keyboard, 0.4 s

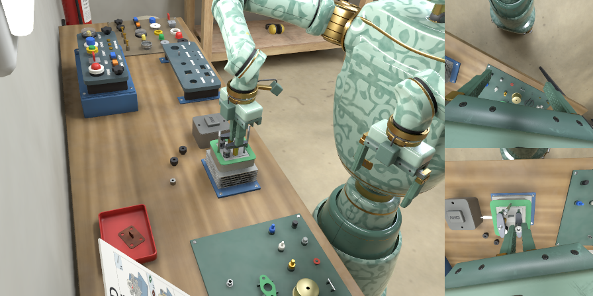R 73 594 739, 0 100 1, 52 1 -85, 13. L 359 542 554, -1 100 1, 60 1 -80, 110. Base. Camera 740, 4 65 76, 100 -6 0

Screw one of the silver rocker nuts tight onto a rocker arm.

R> d1 f1 e35 x13
